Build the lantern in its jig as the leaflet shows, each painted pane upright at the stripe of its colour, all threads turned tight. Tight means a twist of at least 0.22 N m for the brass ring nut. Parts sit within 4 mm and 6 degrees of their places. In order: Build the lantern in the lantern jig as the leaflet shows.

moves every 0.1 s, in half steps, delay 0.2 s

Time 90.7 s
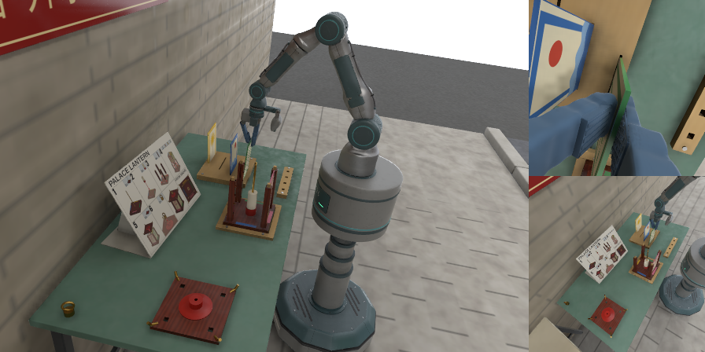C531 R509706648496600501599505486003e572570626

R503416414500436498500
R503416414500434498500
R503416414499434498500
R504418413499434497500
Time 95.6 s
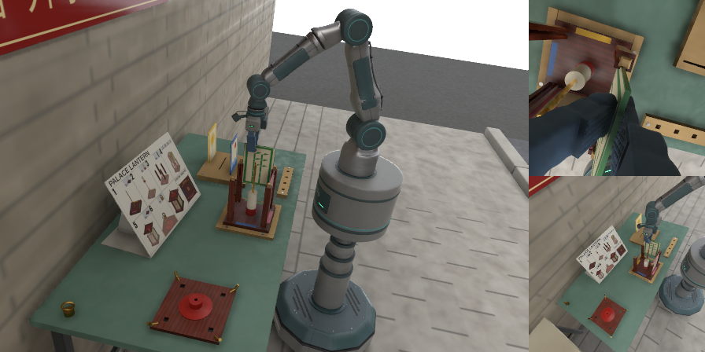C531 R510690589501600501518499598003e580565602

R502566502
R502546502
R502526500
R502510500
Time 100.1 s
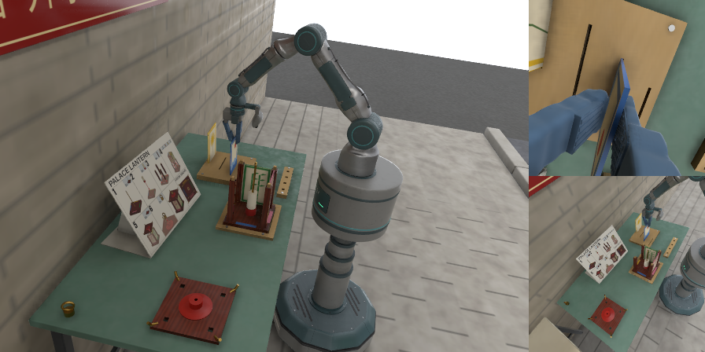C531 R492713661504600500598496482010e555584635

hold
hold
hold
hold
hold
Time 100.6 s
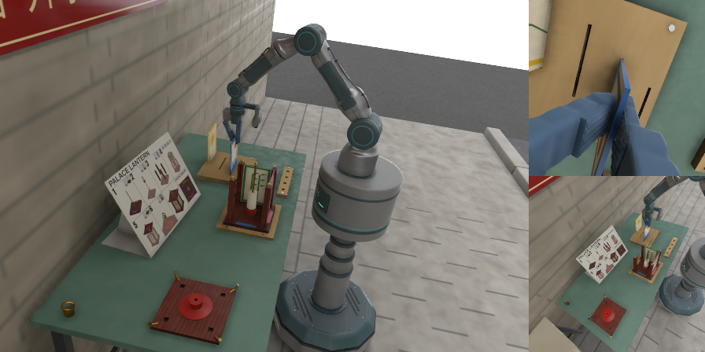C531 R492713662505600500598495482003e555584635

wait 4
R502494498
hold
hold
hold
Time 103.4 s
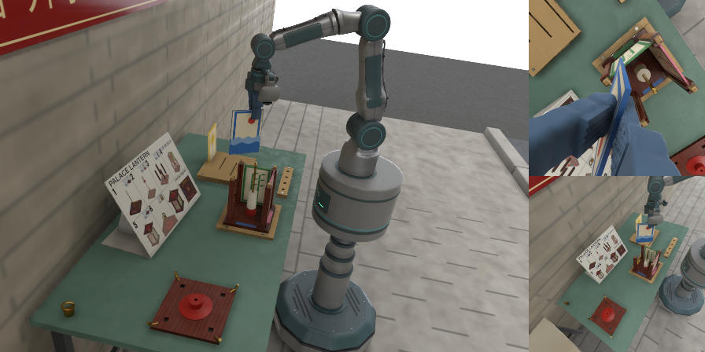C531 R509649587500600500535500406003e599559606

R527490391498546500500
R525532397498546500500
R522562413498540500500
R517570432498532500500
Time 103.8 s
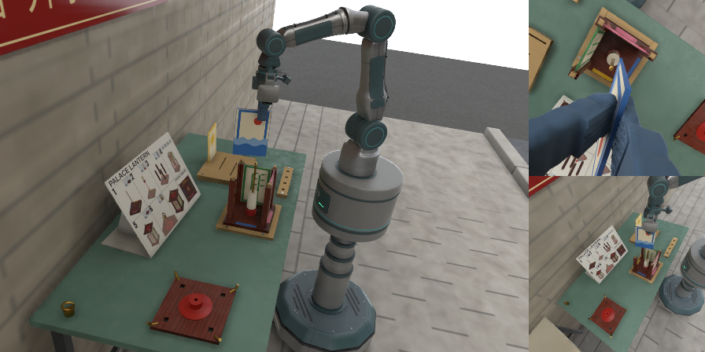C531 R515644562500600501499501400003e600559600

R511560459498522500500
R505542481
R504520497
R502506502
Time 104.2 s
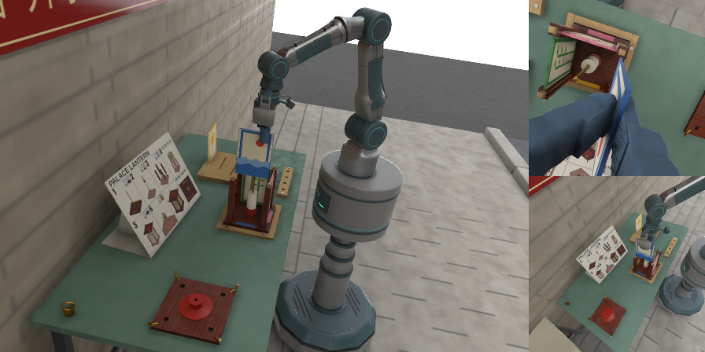C531 R517657552500600501482501402003e596561596

hold
hold
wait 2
R501498504500502500500
hold
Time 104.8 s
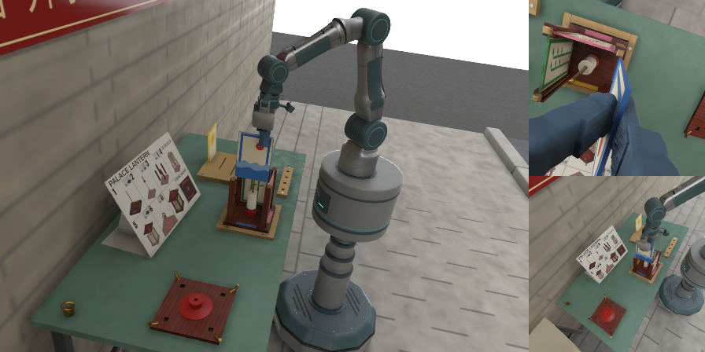C531 R518658552500600501482501402003e596561596

R503498504500500500500
R502498502
hold
hold
R503502504
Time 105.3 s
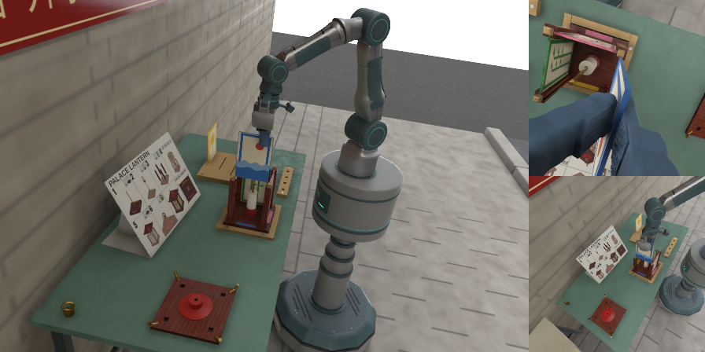C531 R517658552500600501482501402003e595561596

R501506506
R501508506500500498500
R501508504
R502508502
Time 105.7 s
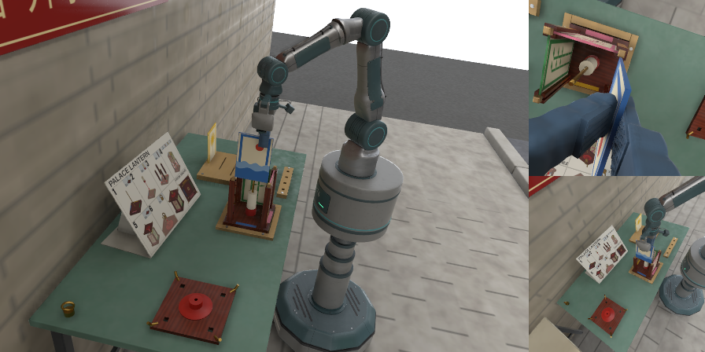C531 R517659553500600501482501402003e595561596

R502508502
R502508502
R503510504
R502510502
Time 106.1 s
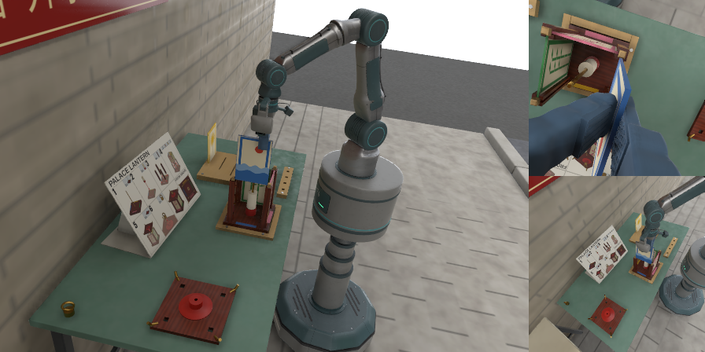C531 R517662553501600501482501402003e594561595

R502508502
R502504502
hold
hold
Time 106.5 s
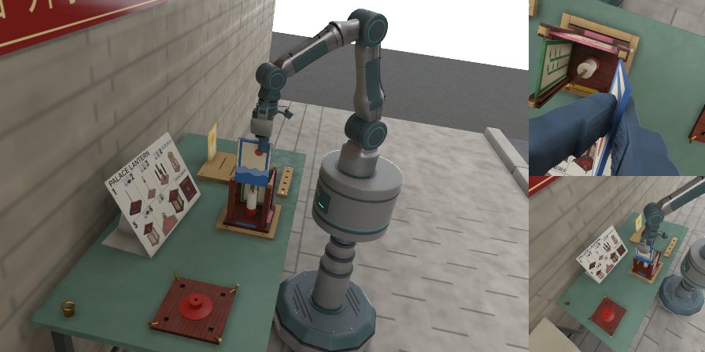C531 R517664553501600501482501402003e593561595

R502502502
R502518502
R500540502
R500562502
R500578502
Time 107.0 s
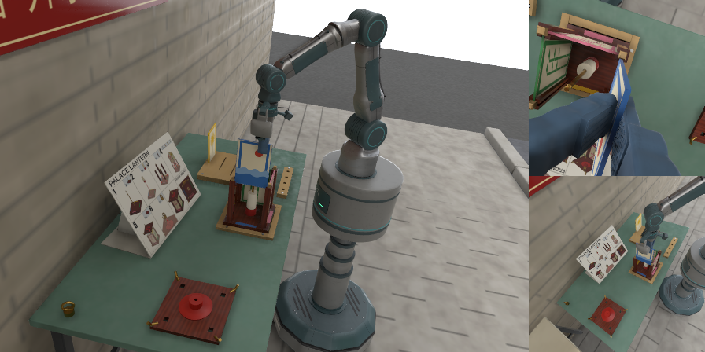C531 R518667553501600501482501402003e591562594

R502584502
R502584502
R502584502
R502584502
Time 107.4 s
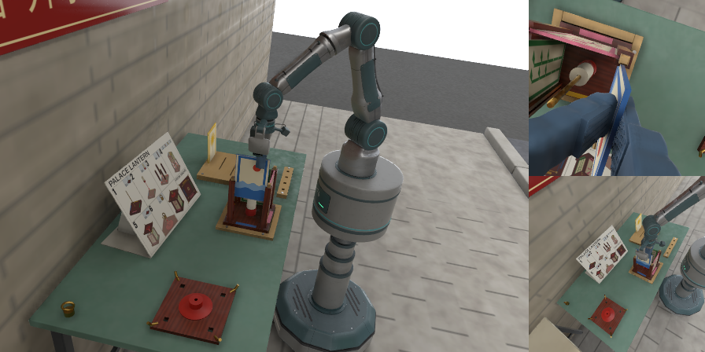C531 R517682553502600501482501402003e586564591

R500576502
R500566502
R503546504
R503528504
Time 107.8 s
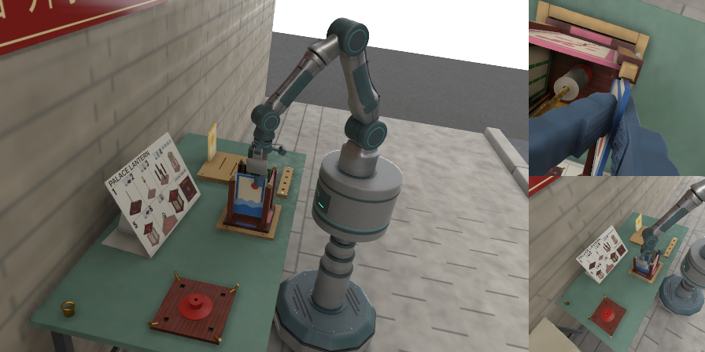C531 R517702553502600501482501402003e574571585

R502510502
hold
hold
hold
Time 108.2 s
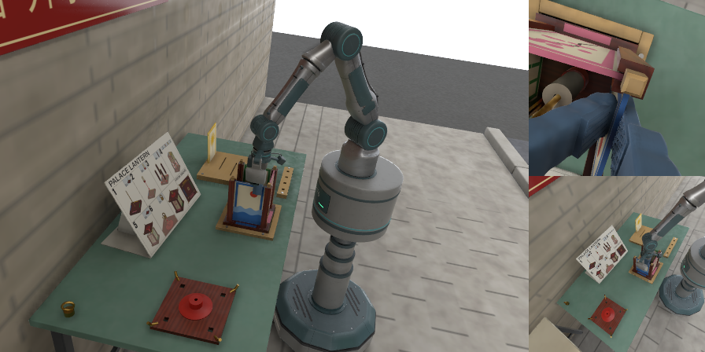C531 R517708553501600501482501402003e573572584

R502500500500500500510
R502500498
hold
R500498500
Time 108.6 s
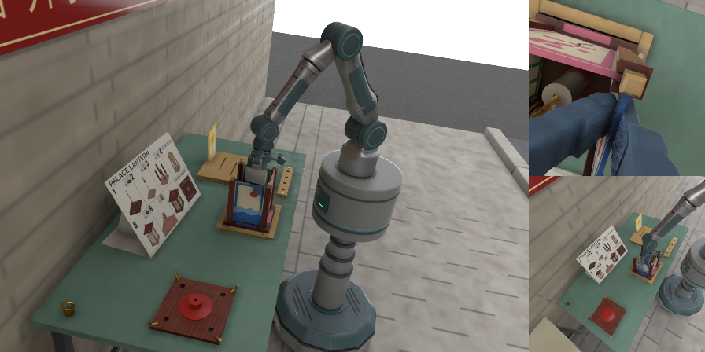C531 R517708553501600501482501402016e572572583

hold
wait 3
R502476502
R502450502
R502418502498494500500
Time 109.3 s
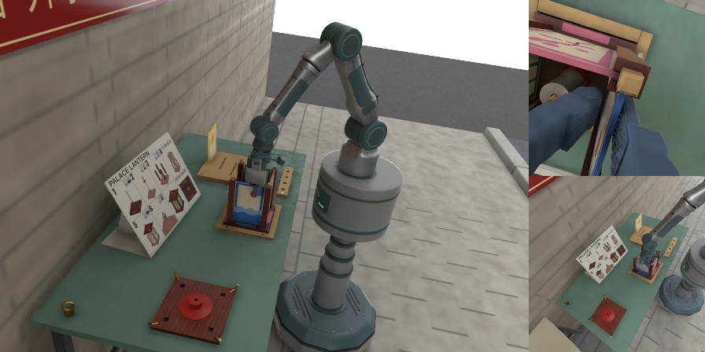C531 R517708553501600501482501402016e573572584

R503400504500486500504
R497390517500474500500
R487398538500464500500
R474434574500460500500
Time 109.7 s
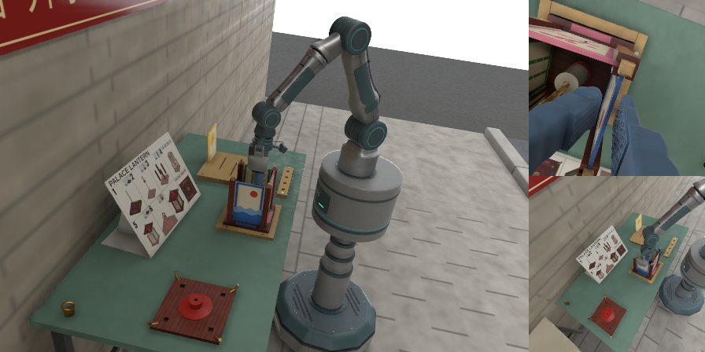C531 R517690553501600500489501401016e584565590

R463474604502458500500
R456504617502460498500
R456514619502464500500
R457518619502466500500
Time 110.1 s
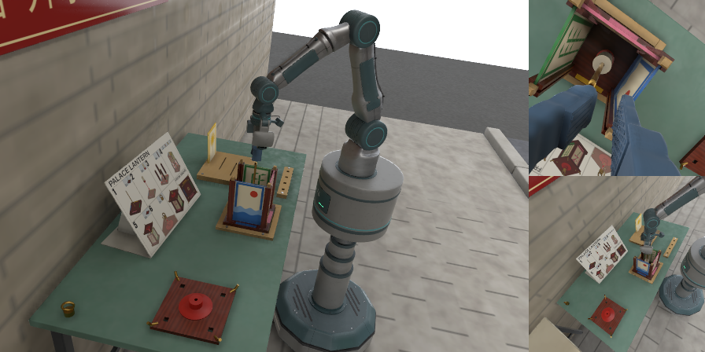C531 R511679569500600500519500402020e585563598

R459518621502464501500
R457520620502464501500
R458518621504466502500
R458518620504466502500
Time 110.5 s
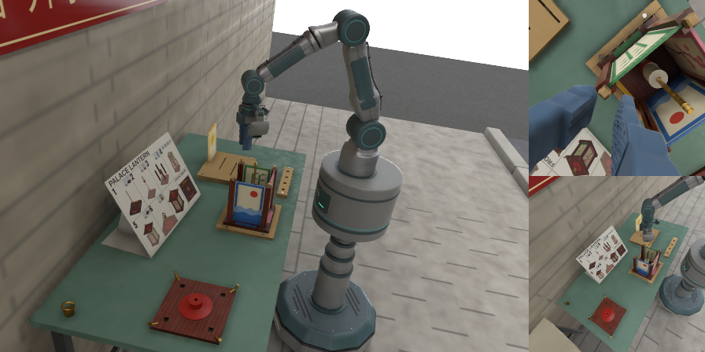C531 R501683594501600499543499410020e579565605

R458518620502464501500
R457520618502464501500
R456520619503466502500
R459518619504466501500
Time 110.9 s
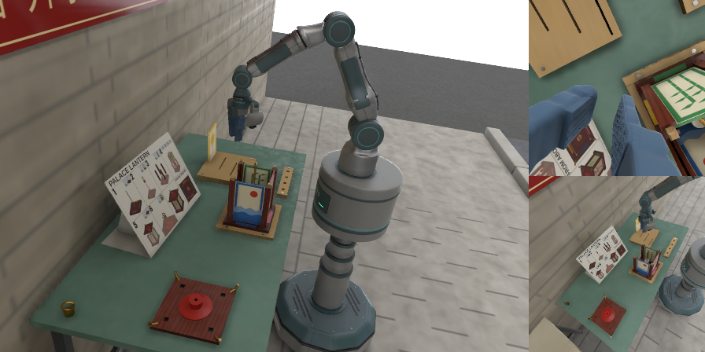C531 R493686616501600499562499422020e572568612

R458518618503464500500
R458518617503464500500
R458520618501466502500
R459520617501466502500
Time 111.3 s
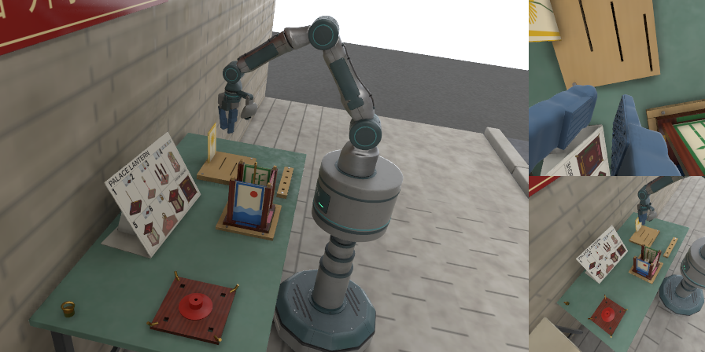C531 R483690644501600499582499443020e560577626

R458518617504466503500
R460518612504466503500
R464516605503468501500
R472514581503476501500
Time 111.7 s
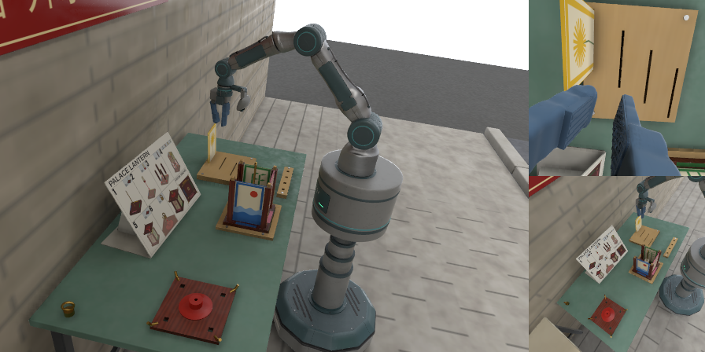C531 R473694669500600500594500466020e551588638

R481510555502484501500
R494502526502492502500
R500500508
R502498500
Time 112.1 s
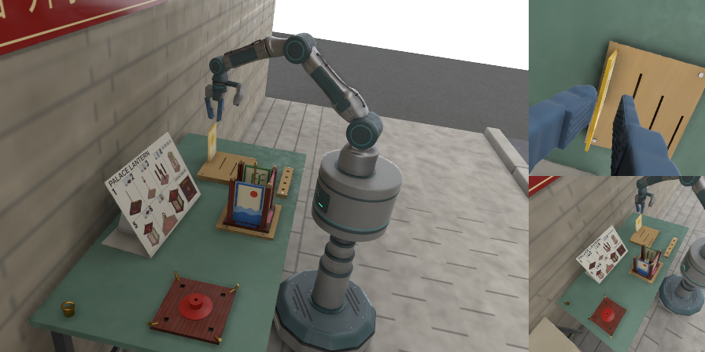C531 R468697683500600499598500481020e547596645

hold
hold
hold
R504496497
R503496495
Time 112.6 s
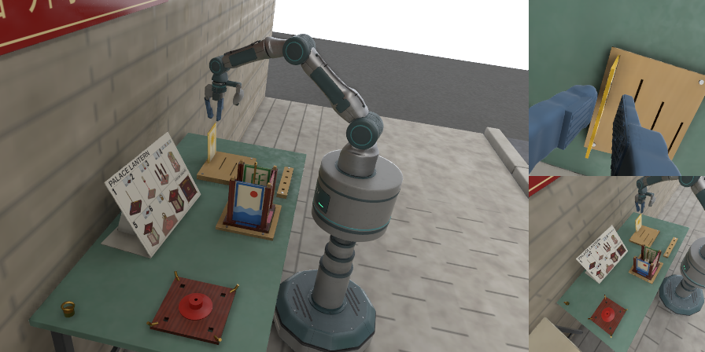C531 R467697685500600500598500481020e547596645

hold
hold
hold
R496514499499498494497
R489536498498498490500
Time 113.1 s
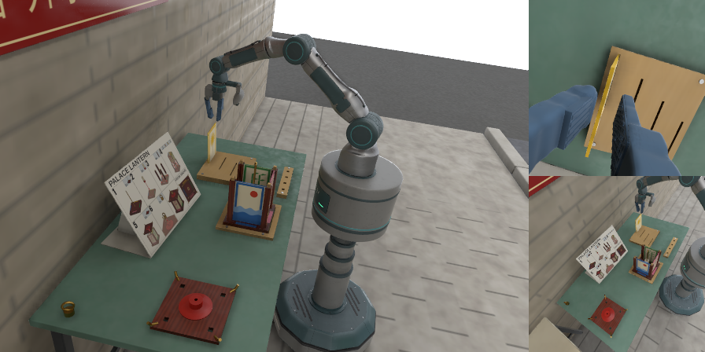C531 R467697684500600500598500481020e547596645

R491560498
R498568498499500496493
R502552500
R500530500
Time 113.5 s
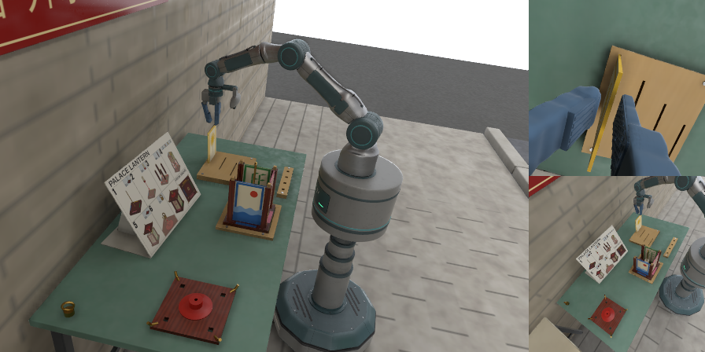C531 R465705684505600499598495482017e542603646

hold
R502500498
hold
R502498500500500502490
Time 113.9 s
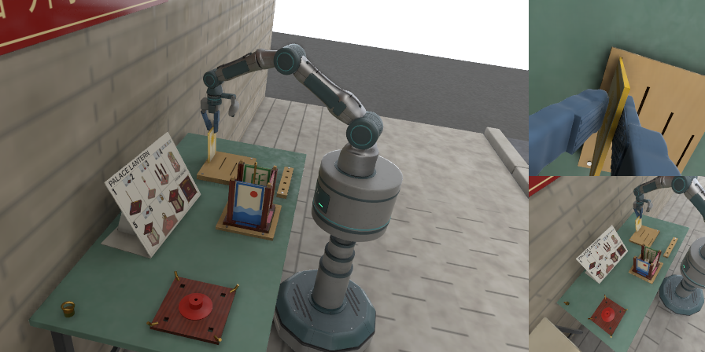C531 R465713684506600499598494482010e540608647

R502496500
R504496499500500500500
hold
R502496498
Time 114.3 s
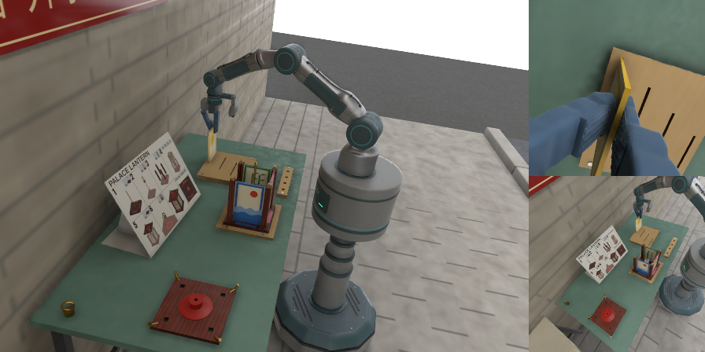C531 R465713684505600499598495482003e540607647

hold
hold
hold
R502476498
R503452495500502500500
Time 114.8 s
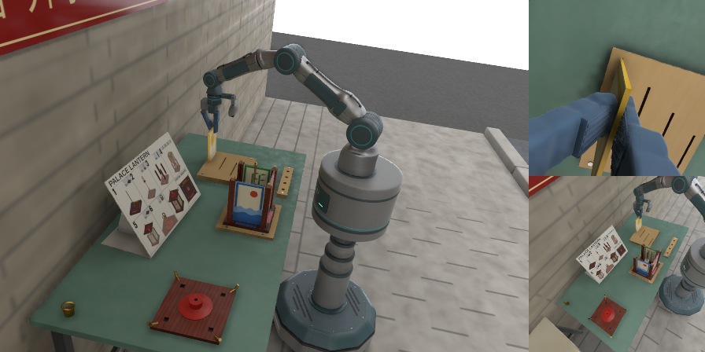C531 R465713684505600499598495482003e540608647

R508432476500518500500
R514424455500538502500
R519420434500556502500
R522424421498566501500
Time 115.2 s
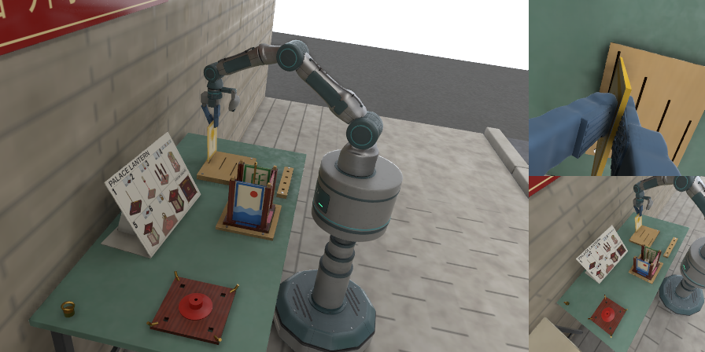C531 R466701680504600499595496469003e544600644

R524428414498570501500
R524428414498572501500
R525426414497572500500
R525426414497572500500
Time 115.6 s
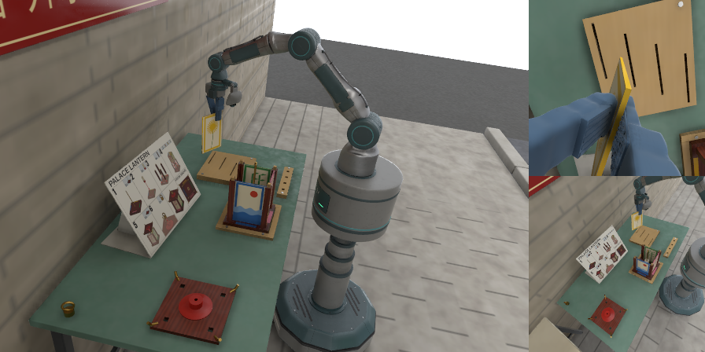C531 R470688665502600498572497431003e550589636

R523428414500572500500
R526428414500572500500
R526428414498572499500
R524430415498572500500
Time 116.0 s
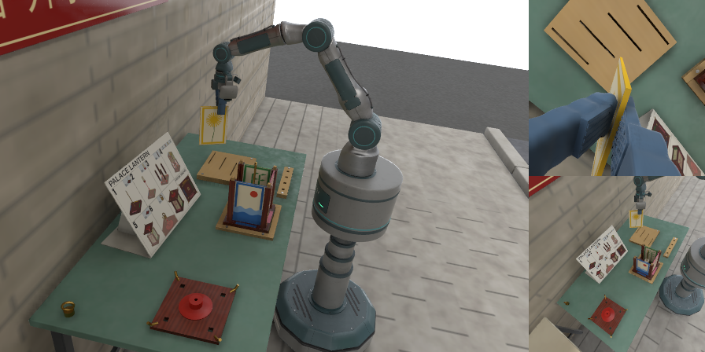C531 R474673647500600498527498404003e560577626

R524438411500572500500
R526450408500572500500
R529462402498572500500
R529472401497572499500
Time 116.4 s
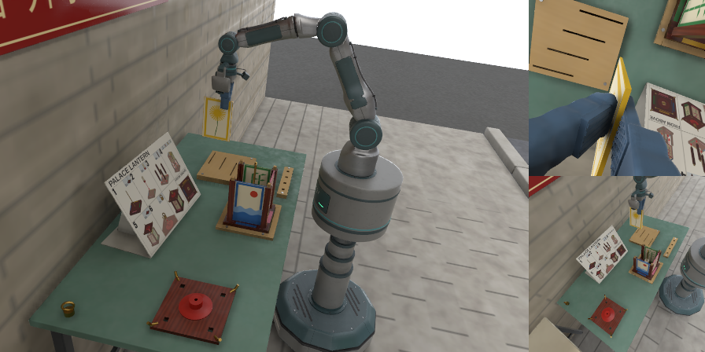C531 R480658626499600499467499405003e572569615

R529482398499572498500
R531490394499572498500
R531496391500572500500
R532498391500572500500
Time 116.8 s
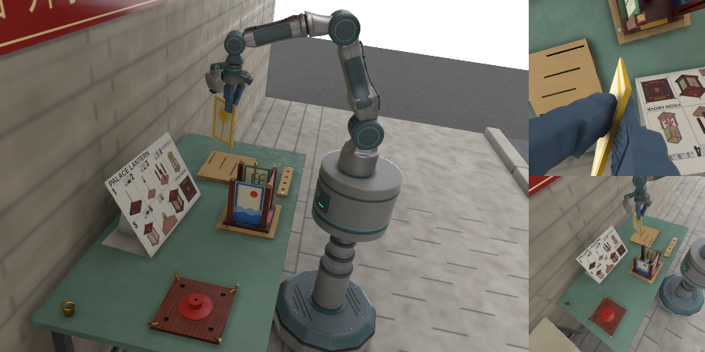C531 R486655605499600500424499435003e579565608

R531498392498572499500
R532498393498572499500
R529498398498570499500
R528500405498564500500
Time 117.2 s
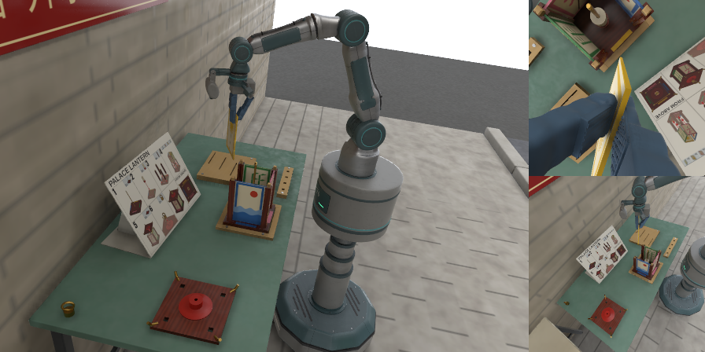C531 R491655584499600501403500477003e581564603

R520508437498544498500
R512516469498522498500
R503514492498508500500
R502504500
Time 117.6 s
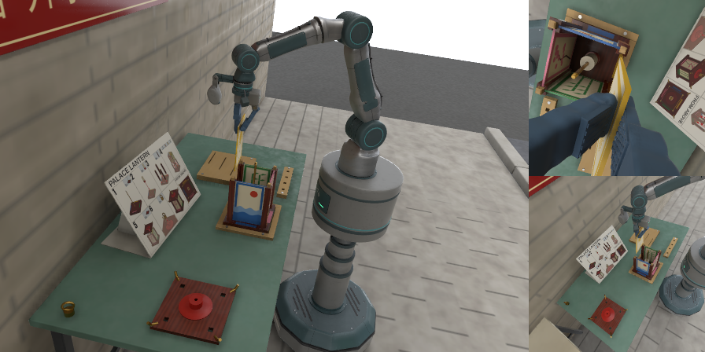C531 R496657567501600501401500517003e582565596

hold
hold
hold
hold
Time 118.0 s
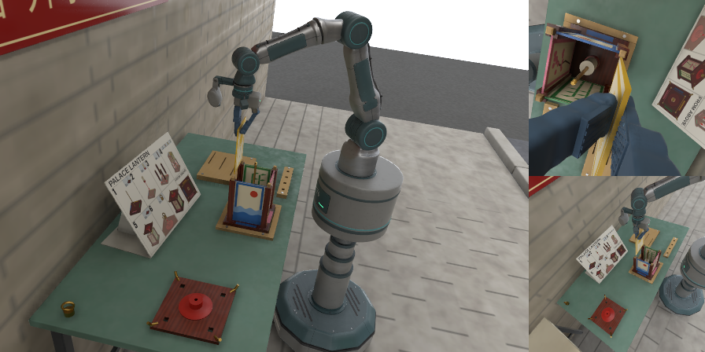C531 R496658567500600501402500518003e582565596

hold
R501498504
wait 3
R504498501
R502502502500502500500
R502506502
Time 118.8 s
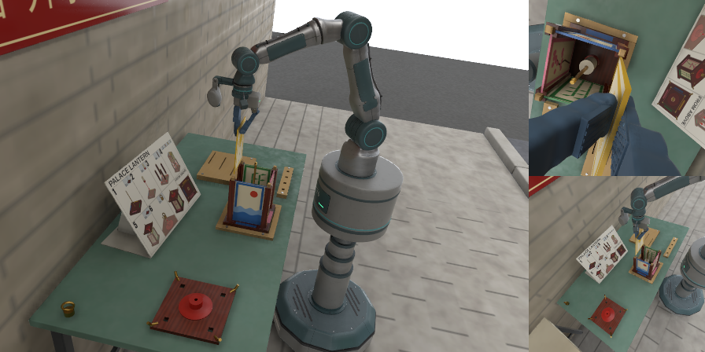C531 R496658567500600501402500518003e582565596

R502510502498502500500
R502508500
R502506502
R502506502
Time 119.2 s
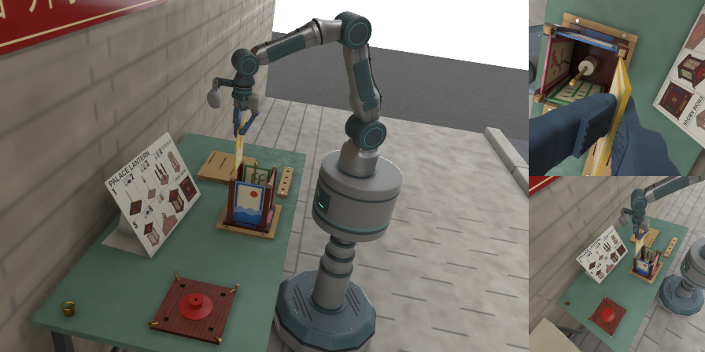C531 R496660567500600500402500519003e582565596

R502508502
R502508500
R502508500
R502506502
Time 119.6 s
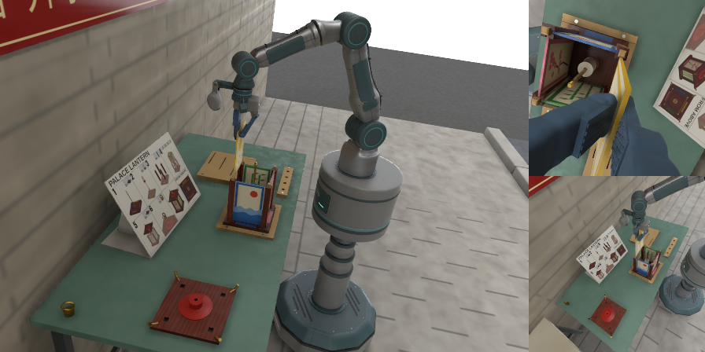C531 R496662567500600500402500519003e581565596

R502506502
R502506502
R502506502
hold
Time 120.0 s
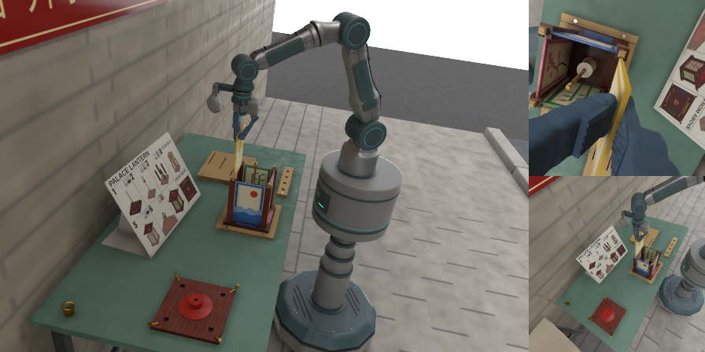C531 R496664567500600500402500519003e580566596

hold
hold
hold
R502516500
R502540500
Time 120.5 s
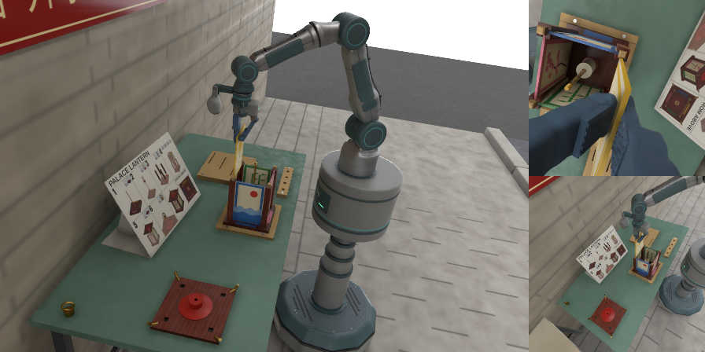C531 R496665567500600500402500519003e580566596

R502564500
R502578502
R502584502500500500500
R502584502
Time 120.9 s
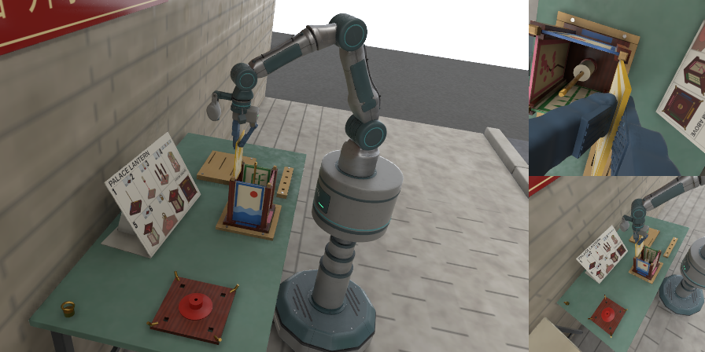C531 R496673567500600500402500519003e577567595

R502584502
R502582502
R502576502
R502566502
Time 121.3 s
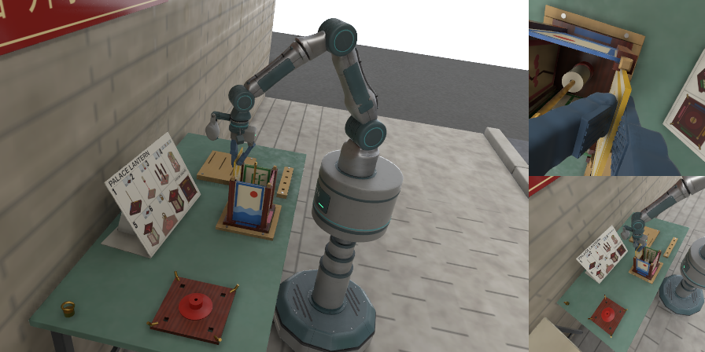C531 R496692567501600500402501519003e569572592

R502546502
R502526502
R502510502
hold
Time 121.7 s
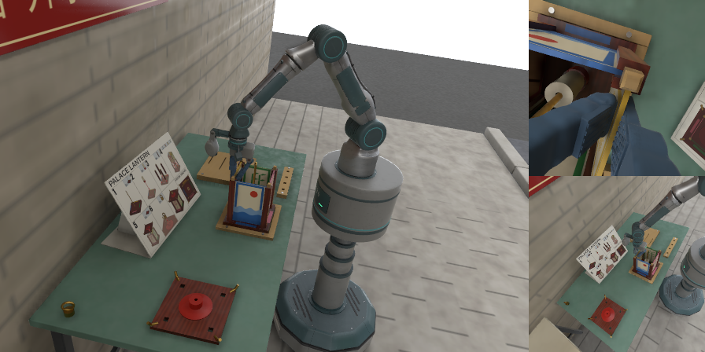C531 R496707567501600500402501519003e562577590

R502498500
hold
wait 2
R500498502500500500510
R498498502
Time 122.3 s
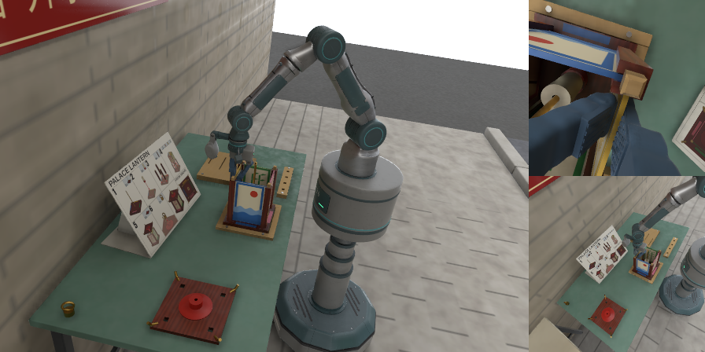C531 R496708567500600500402500519003e561577590

R498498500
hold
hold
hold
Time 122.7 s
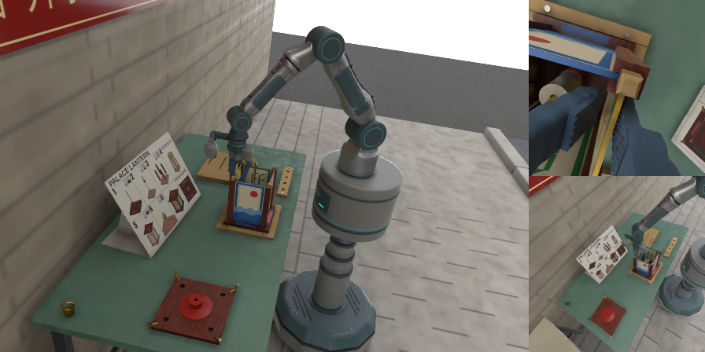C531 R495708567501600500402500519016e561578590

hold
hold
R502478502
R502456502
R502430502
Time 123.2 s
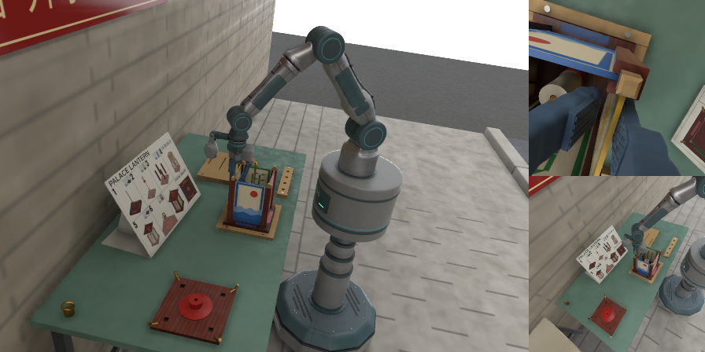C531 R495707567501600501402501519016e562577590

R502418502
R502428502
R502450502
R500474500
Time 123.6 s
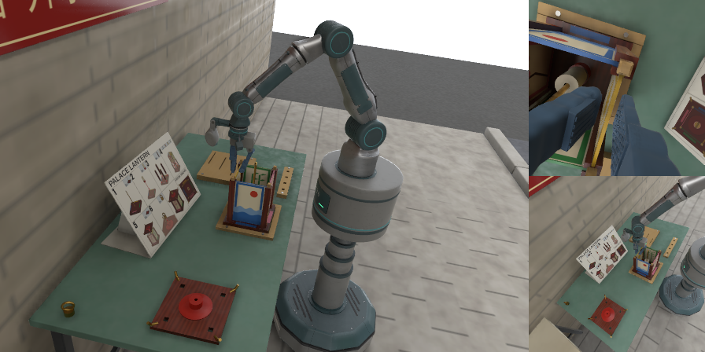C531 R495693567500600500402500519016e567573592

hold
hold
R502498502
hold
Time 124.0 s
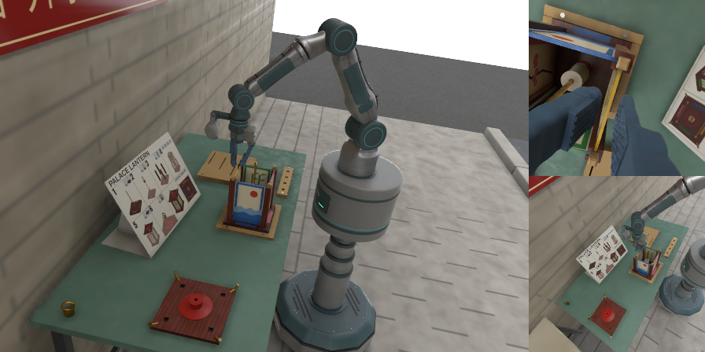C531 R495689567501600500402500519016e570571593

B501503500
B504509500
B508516500
B511522500
B513529500
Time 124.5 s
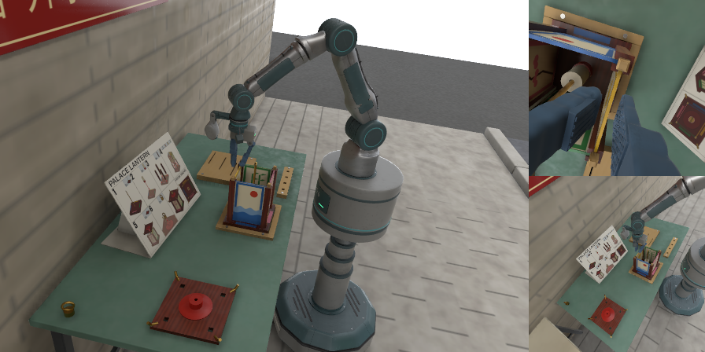C531 R495688566501600500402500519016e570571591

B516535500
B519541500
B521546500
B523550500
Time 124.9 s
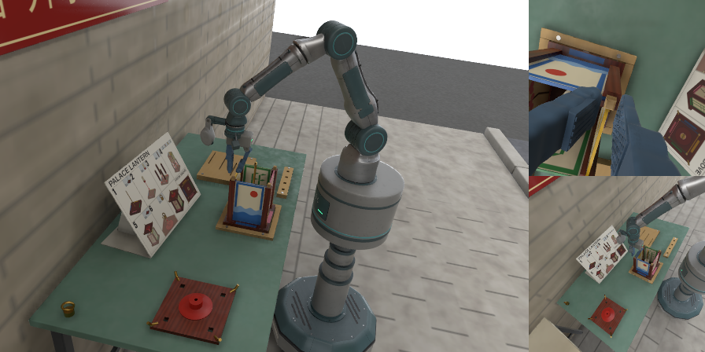C531 R492688551500600500402500519016e566571573

B525554500
B527559500
B528562500
B529564501
